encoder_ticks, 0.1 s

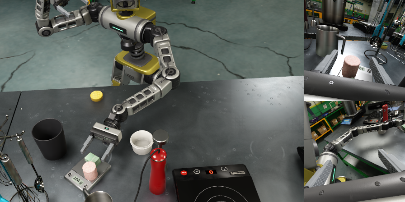R joints 77 33 -10 117 -58 88 12, 284 -87 1352, -5 94 -34, 99 0 -14, 110. L joints 82 50 -87 66 -1 -29 -90, 739 424 1115, 97 23 -10, 23 -97 0, 77. Torso joints 437. Camera 1143 988 2031, -58 -43 -70, -60 80 0
2920,2425,1934,3374,1383,3045,2187,110,2981,2613,1057,2793,2040,1719,1025,77,437

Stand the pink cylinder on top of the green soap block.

2919,2425,1934,3374,1383,3045,2186,110,2962,2573,1070,2715,2009,1758,1046,77,437
